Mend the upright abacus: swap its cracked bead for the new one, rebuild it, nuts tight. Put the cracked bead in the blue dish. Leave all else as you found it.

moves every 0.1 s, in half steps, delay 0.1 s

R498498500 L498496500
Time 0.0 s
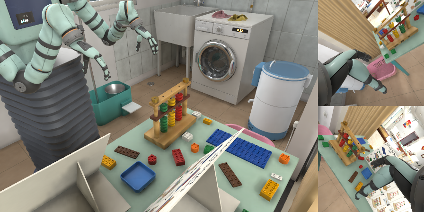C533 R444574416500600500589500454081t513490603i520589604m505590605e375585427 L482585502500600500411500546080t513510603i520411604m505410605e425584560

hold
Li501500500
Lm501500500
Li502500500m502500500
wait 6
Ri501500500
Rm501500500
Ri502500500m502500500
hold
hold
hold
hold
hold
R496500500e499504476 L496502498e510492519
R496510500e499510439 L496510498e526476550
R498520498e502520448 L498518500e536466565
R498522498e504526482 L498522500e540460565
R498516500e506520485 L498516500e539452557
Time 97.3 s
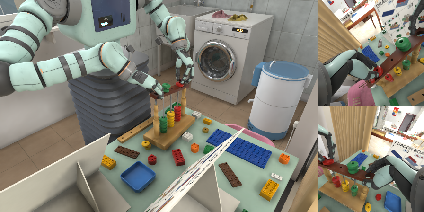C533 R495591409531586539578500438022t513521604i519554605m505557605e396556373 L519593439477597490423488563031t513482606i522440608m506437606e526586521

Lt500508499
Lm500498500
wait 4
L500498502
hold
L500496502
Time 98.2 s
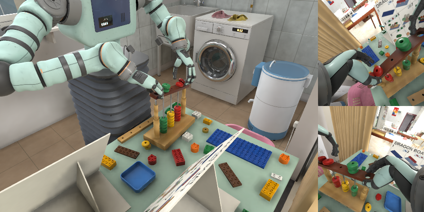C533 R495591409531587539578500438022t513521604i519554605m506557605e396556373 L519593439477597490423488563045t513489605i520432606m506432605e526586521

hold
L500496502
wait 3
Rt502524492m499484492
hold
hold
L501492506493500505500t500502500i500498500m500498500
L503486510489498511500
L504484515484498516500
L508486517479498522500
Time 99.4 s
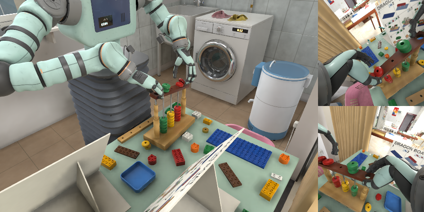C533 R495591409531586539578500438022t513521604i519554605m506557605e396556373 L520591440472595484424488563048t512491605i520430606m506430605e526587525

L510494519477498523500
L508502519475498523500
L508508519473498525500
L510510519473498525500
L510510519475498523500
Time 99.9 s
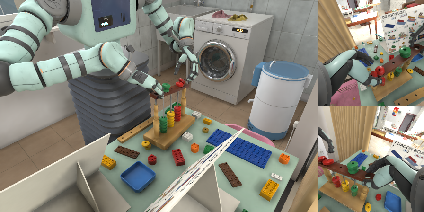C533 R495591409531586539578500438022t513521604i519554605m506557605e396555373 L521591443454581465425485565048t512491605i520430606m506430605e522591538

L508508517477498523500
L506506513480498518500
L505504511486498512500
L503502506493498507500
hold
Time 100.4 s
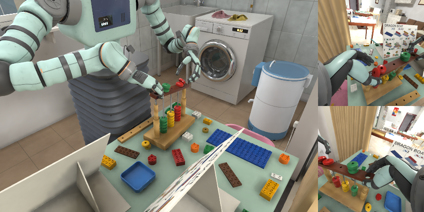C533 R495591409531586539578500438022t513521604i519554605m506557605e396555373 L523593446440563450427484567048t512491605i520430606m506430605e513594549

hold
hold
L498504502500502500500t500499500m500501500
L496510502500506502500t500495500i500501500m500502500
Rt503524492i500492498 L496510500500506502500t500497500
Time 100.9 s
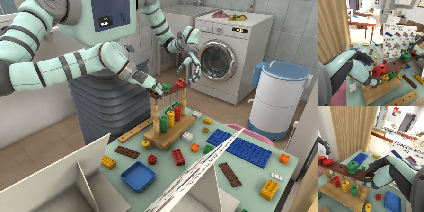C533 R495591409531587539578500438022t513521604i519554605m506557605e396555373 L523594446439562450429484568047t513490605i520430606m506431605e512594549

L496510500500504500500
L496508500t500495499i500503499m500503499
L494504499t500501500i500500499m500501500
L496500500t500496500i500501500m500502500
Lt500501500i500501500
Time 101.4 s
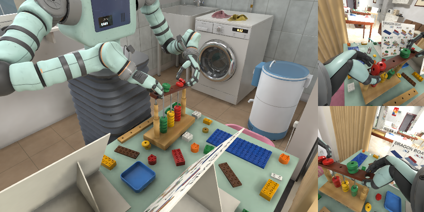C533 R495591409531587539578500438022t514521605i520554605m506557605e396555373 L522597445438562452430484569041t513487604i520432605m505433605e512594549

hold
Lt500502500
L498498502t500498500i500502500m500502500
Lt500492500i500508500m500508500
L498498502t500489500i500512500m500511500
Lt500498500i500501500m500501500
Lt500497499i499499500m500501499
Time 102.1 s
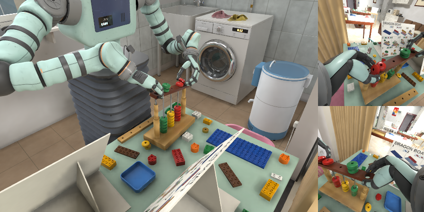C533 R495591409531587539578500438022t513521605i521553605m506557605e396555373 L522597445438562452430484569026t513480604i520441605m506440606e512594549

Lt501493498i499501499m500501498
hold
Lt501492498i500505499m500506498
Li500506499m500506499
Lt500494499
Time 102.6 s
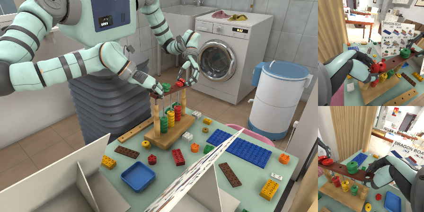C533 R495591409531587539578500438022t513521605i521553605m506557605e396555373 L522597445438562452430484569025t513477603i520439605m506440604e512594549

hold
hold
Lt501493498
hold
hold
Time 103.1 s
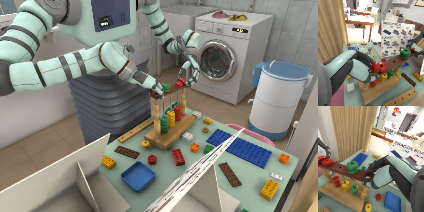C533 R495591409531587539579500438022t513521605i521553605m506557605e396555373 L522597445438562452430484569024t513477604i520440605m506441605e512594549

hold
Rt504524492i498493498 L498496502t501492498
L498494502
L498492502
L498492502
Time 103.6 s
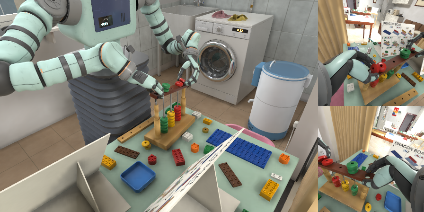C533 R495591409531586539579500438022t514521605i520554605m506557605e396555373 L522596445438562452430484569024t513477603i520440605m506441605e512594548

L500492502t501495500m500502500
L500492500
L498490500t501494499e501502492
L498486500t501492498m500503499e501500492
L498484500e505498493
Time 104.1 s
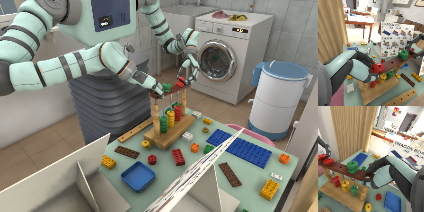C533 R495591409531586539579500438022t514521605i520554605m506557605e396555373 L521595444438562452430484569024t513478604i520441605m506442605e512594547

L498486502
L498488502
L498490500
hold
hold
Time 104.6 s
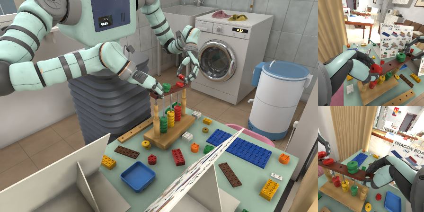C533 R495591409531586539579500438022t514521605i520554605m506557605e396555373 L521592444438562452430484569024t513478604i520441605m506442605e514594546

hold
L498496502505502495500
L498494500511502489500
L497494496516502482500
L497492494521502476500
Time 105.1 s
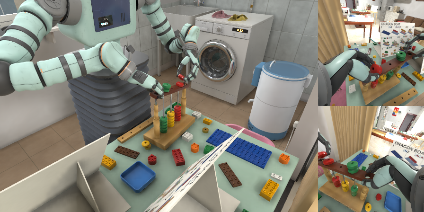C533 R495591409531587539579500438022t514521605i520554605m506557605e396555373 L521592444441568456429484569024t513478604i520441605m506442605e516593545

L495492495523502475500
L495492495523504475500t502491498i499506499m500504499
L495492493521504474500t502490497
L495492493521502474500t502489497i499507499m499505499e522484450
L495494493523502475500t501492498i499505499m500503499
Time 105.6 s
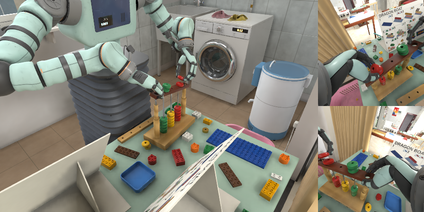C533 R495591409531587539579500438022t514521605i520554605m506557605e396555373 L520591442460588474427487568023t513477604i520441605m506442605e526588535

L493494493523502475500t501492498i499506499
Rt502524492 L493496491521502474500t501490498i499507499m500504499
L495496491521504476500t501489497
L497496496517502480500t501493499i499506499m500502500
L496496500512502487500
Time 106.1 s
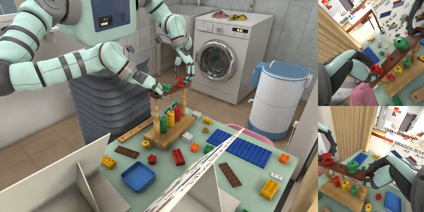C533 R495591409531586539579500438022t514521605i520554605m506557605e396555373 L519591439483598495426491567023t513477604i520441606m505442605e530583519

L498496502507502495500
Li499505499
hold
hold
L500502504
L500504504
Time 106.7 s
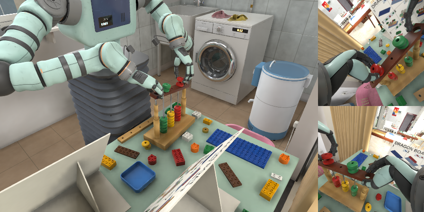C533 R495591409531586539579500438022t514521605i520554605m506557605e396555373 L519591439486599498426490567024t513478604i520441606m506442605e530583518

L500504502
L500504502t500492498
hold
L498500502
hold
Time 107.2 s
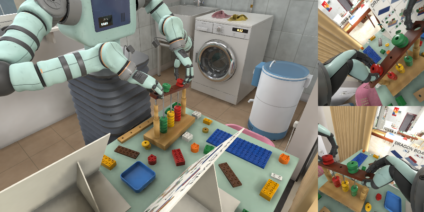C533 R495591409531586539579500438022t514521605i520554605m506557605e396555373 L519593439486599498426490567024t513478604i520441606m506442605e530583518

hold
hold
Lt500496499i500503499m500501499
Lt501500500i500501500m500501500
Lt500501500i500499500m500499500
Lt500501500i500498500m500498500
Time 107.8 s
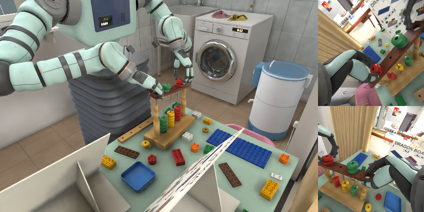C533 R495591409531586539579500438022t514521605i520554605m506557605e396555373 L519593439486599498426490567025t513479604i520440606m506442605e530583518

Lt500502500i500497500m500497500
Lt500503500i500497500m500497500
Lt500509500i500492500m500492500
Lt500509500i500494500m500492500
hold
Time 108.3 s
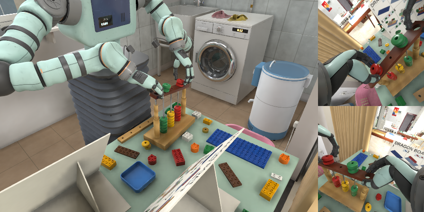C533 R495591409531586539579500438022t514521605i520554605m506557605e396555373 L519593439486599498426490567040t512486604i520433606m506433605e530583518

Lt500504500m500498500
hold
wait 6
L500496504
L502490504
L505478505
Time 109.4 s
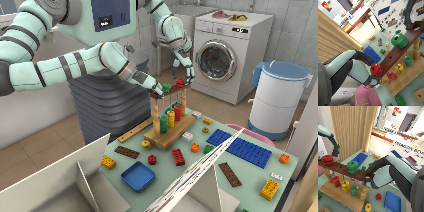C533 R495591409531586539579500438022t514521605i520554605m506557605e396555373 L519593439486599498426490567046t512490604i520432606m506431605e530583518

L504474500496498502500
L499478494493498507500
L490482487488498517500
L483486478481496524500
L479492473481494526500
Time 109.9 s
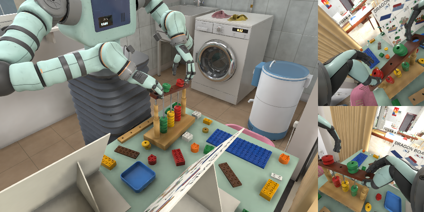C533 R495591409531586539579500438022t514521605i520554605m506557605e396555373 L517587435474596489426488566046t512490604i520432606m506431605e529583517

L481498477483494522500
L482508484488498515500
L483520488
L483526490498500502500
L485528494
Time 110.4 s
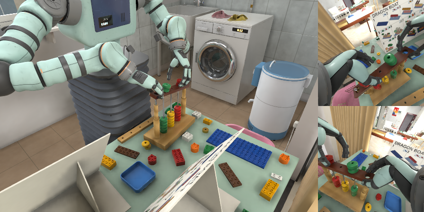C533 R495591409531586539579500438022t514521605i520554605m506557605e396555373 L512591430464591480426485566046t512490604i520432606m506431605e525586517

L488524497
L490520497
L494512499
L496504502
hold
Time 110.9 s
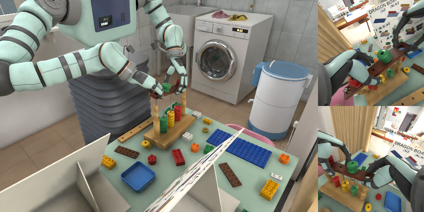C533 R495591409531586539579500438022t514521605i520554605m506557605e396555373 L510597428463591480426485566046t512490604i520432606m506431605e522588517

hold
Rt501524492i500493498m498485493
Lt500494500i500505500m500505500
L500498504
Li500505500m500505500
L500498502t500496500i500506500m500505500
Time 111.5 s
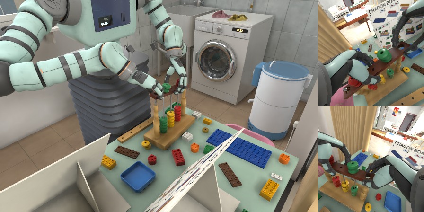C533 R495591409531587539579500438022t513521604i521553605m504557605e396555373 L510597428463591480426485566036t513485604i520436606m506436605e522588518

L500498502t500496500i500506500m500505500
Lt500496500i500506500m500505500
Lt500496500i500501500m500505500
Lt500496500m500501500
Lt500496499i499505499m500503499
Lt501488497i499510498m499507497
